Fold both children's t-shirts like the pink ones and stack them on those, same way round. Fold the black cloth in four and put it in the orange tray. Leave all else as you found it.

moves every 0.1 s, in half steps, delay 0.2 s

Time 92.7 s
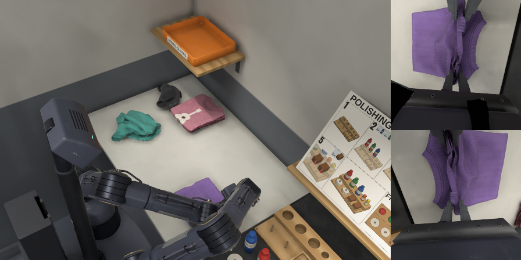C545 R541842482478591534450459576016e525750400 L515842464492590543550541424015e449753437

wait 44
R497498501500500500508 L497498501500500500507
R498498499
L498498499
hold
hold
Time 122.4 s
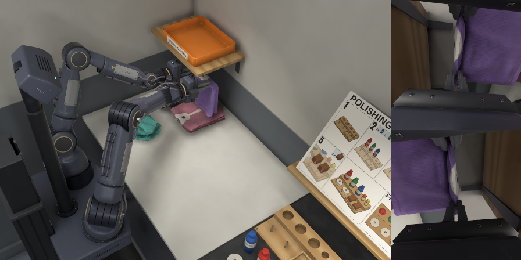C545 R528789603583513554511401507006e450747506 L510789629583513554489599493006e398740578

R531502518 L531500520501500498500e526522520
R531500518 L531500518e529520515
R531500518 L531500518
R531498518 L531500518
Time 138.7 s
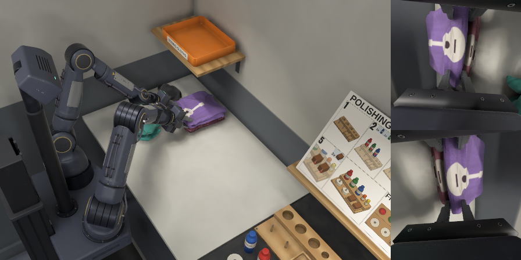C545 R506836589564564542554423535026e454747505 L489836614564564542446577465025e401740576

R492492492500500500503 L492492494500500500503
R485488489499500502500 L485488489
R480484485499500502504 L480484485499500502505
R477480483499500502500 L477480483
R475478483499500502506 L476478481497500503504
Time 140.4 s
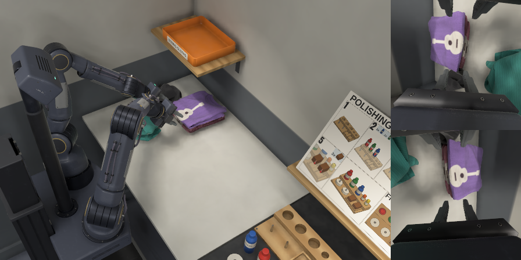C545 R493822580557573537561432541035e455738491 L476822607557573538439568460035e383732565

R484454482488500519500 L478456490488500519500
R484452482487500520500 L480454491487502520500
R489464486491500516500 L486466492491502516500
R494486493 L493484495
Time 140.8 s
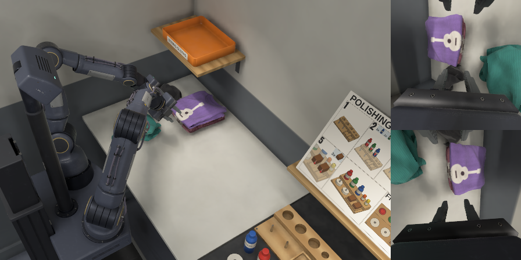C545 R490813577547582531569443545040e458737485 L471813605547582532432557454040e375732567

hold
hold
L499500497
hold
hold
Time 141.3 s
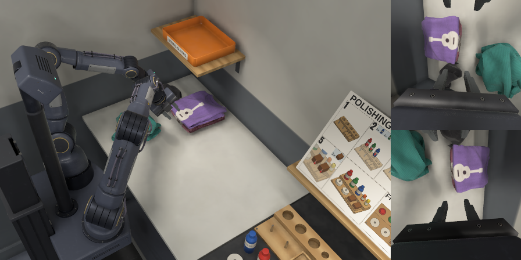C545 R489809575541587528573450547040e460737483 L470809604542587528428550453040e374732567

R508494471501498507503 L479498489496498505500
R516490444502498512500 L461498479492496509503
R520486430504498515500 L456498472491496511500
R517490431504498517500 L455500474491496511500
R518490434504500517500 L455500474491496511500
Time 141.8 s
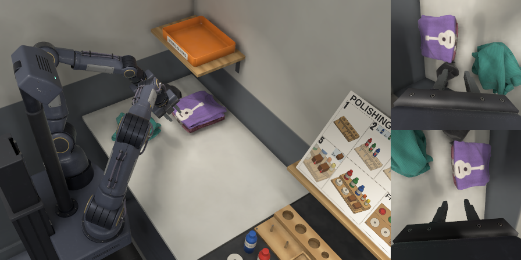C545 R491808570538588529574453548043e461736477 L466809602539589526427546450040e371732567

R515490437504500517504 L456500476491496511500
R515490437502498516500 L458500477491496511500
R513492436502498516500 L458502475491496511500
R512492438504498517500 L458502475491498511500
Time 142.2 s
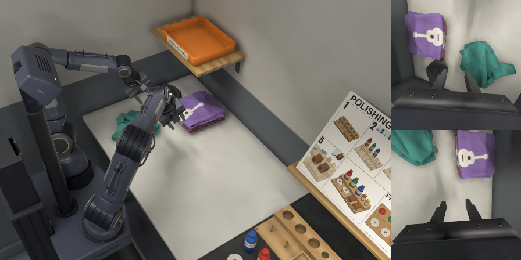C545 R494806556527591532579461547047e463734463 L456809597531593521425537445043e366732565

R511492439504498517503 L460502476491498511503
R510494443504498517500 L463502475491496511500
R508496442504498517500 L463502475493496512500
R505496443504498517500 L465504476493496510500
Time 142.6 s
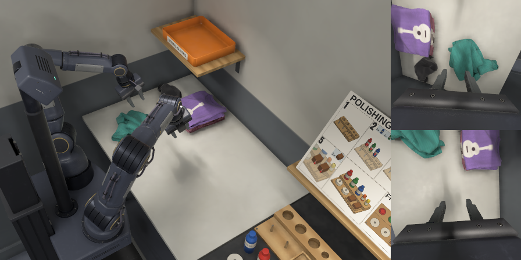C545 R497804543515593534582469547050e462733451 L448810593523596515423527442043e361733564

R505496443504496517504 L466506479494496508500
R505496443505494518500 L466510479494496508500
R504496445507494518500 L467512477494496508500
R503496447507496518500 L467516477495496507500
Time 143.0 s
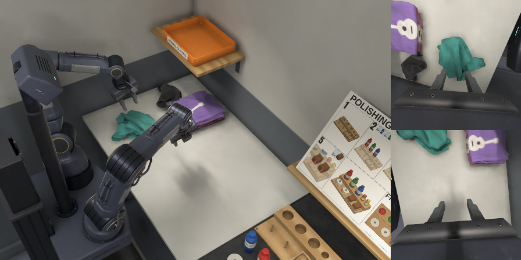C545 R499804531503593537585478548054e459733443 L441811588515598510424518438046e358733564

R502496446505496518503 L466520479495496507500
R498496449506494516500 L468522479494496508500
R498498449508494517500 L469522480494496508500
R497498451507496518500 L469524480494496508500
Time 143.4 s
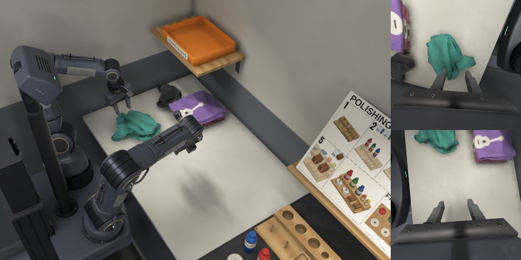C545 R500803520489590542585487551057e456733437 L434814583510599507425512435046e355734563

R496498450505496518503 L471526481495496507500
R495498452505494518500 L471530481495496507500
R493498456506496516500 L473528482495496507500
R495498472504498511500 L483518488496498505500
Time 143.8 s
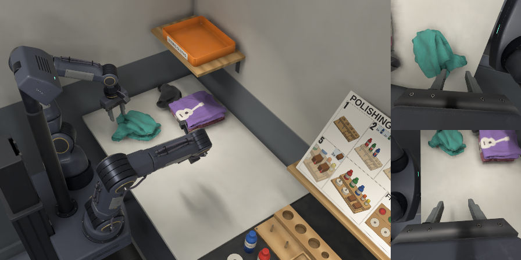C545 R499803509476585546585495553060e454733435 L427820579503600503426504433046e353734563

hold
hold
hold
L498498499
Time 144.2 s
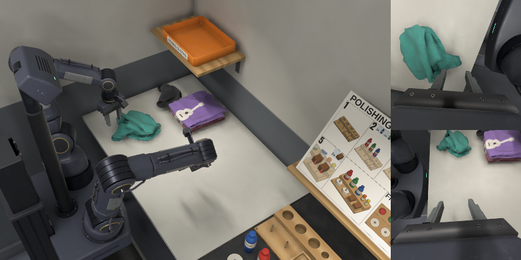C545 R499802503469582548584500555060e453733434 L424824577500600500427500431046e353734562

L498500499500498500500
L497510501502484501500
L495522502503470499500
L495528502503464499500
L495528502503462499500
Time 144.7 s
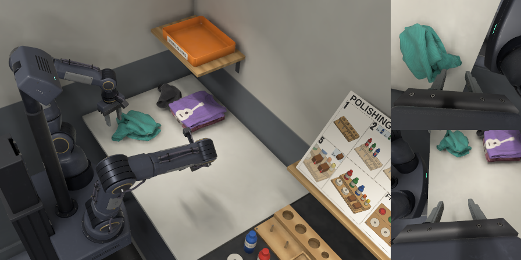C545 R499802503469582548584500555060e454733434 L424825577500600500431500428046e354734563

L495528502503462499500
L495526502503462497500
L497526501503462497500
L497526501503462497500
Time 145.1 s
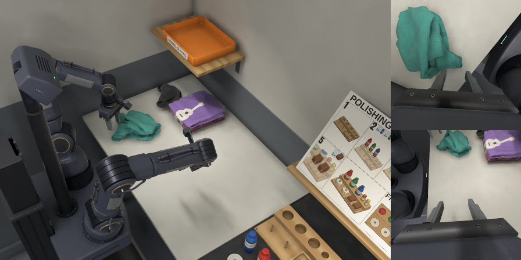C545 R499802503469582548584500555060e454733434 L423831578500600502453502412046e356734563

L497526501503464499500
L497526501503466499500
L498526499501478498500
L498526499
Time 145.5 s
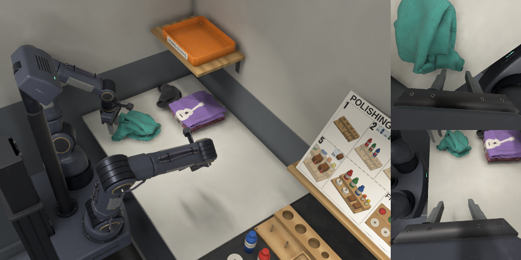C545 R499802503469582548584500555060e454733434 L423837578501600505479505402046e359733564

L498526499
L498526499500500500500
L498524499
L498524499
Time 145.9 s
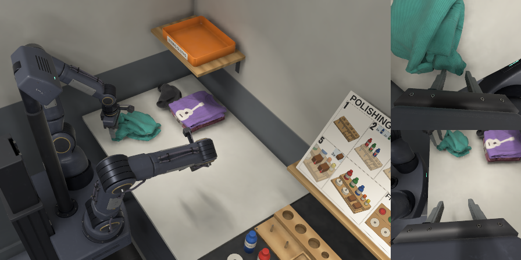C545 R499802503469582548584500555060e454733434 L423843578501600505488505401046e364733565

L498524499
L498522499
L498514499
hold
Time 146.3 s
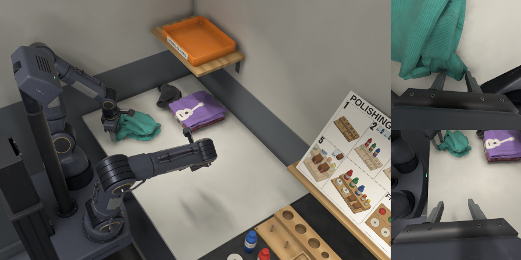C545 R499802503469582548584500555060e454733434 L423848578501600505489505401046e369733567

R498500499
hold
hold
hold
L497504501500500500492
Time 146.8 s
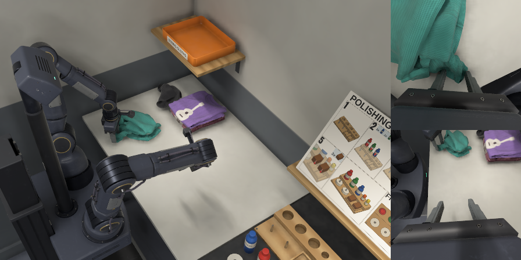C545 R499803503469582548584500555060e454733434 L423849578501600505489505401046e370733567

L499504502500500500490
L498504504499500502490
L498504504499500502490
L498504504500500500490
L498504506500500500490
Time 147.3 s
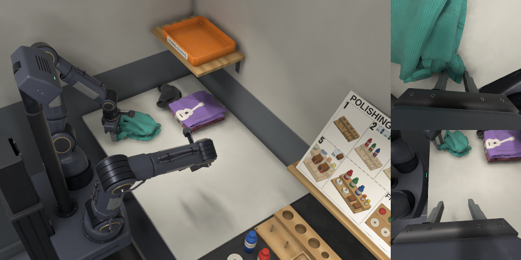C545 R499803503469582548584500555060e454733434 L423849578501600505489505401036e370733567

L498504506499500502490
L498504506
L497504503499500502490
L498504504500500500490
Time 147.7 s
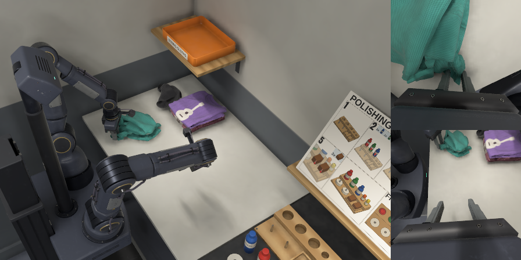C545 R499803503469582548584500555060e454733434 L423849580501600505489505401026e371733568

L498504504500500500490
L498504504500500500490
L497506501499500502492
L496506498499500502493
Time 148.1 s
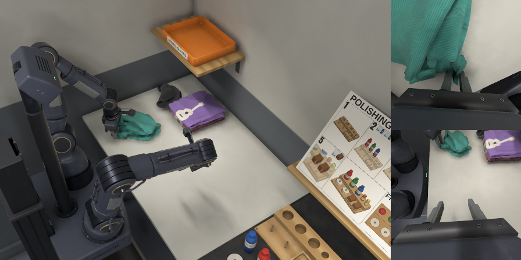C545 R499803503469582548584500555060e454733434 L423849580501600506489506401014e371733568

L496506498
hold
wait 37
L501488498
L506472501
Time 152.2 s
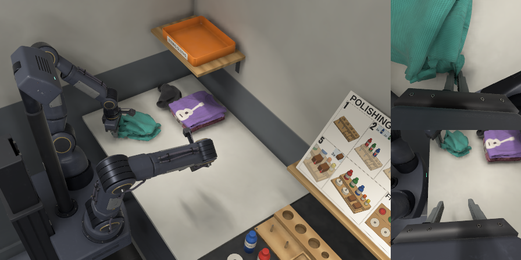C545 R499803503469582548584500555060e454733434 L423849581501600506489506401007e371733568

L511460500
L513454499
L516452498
L516452498
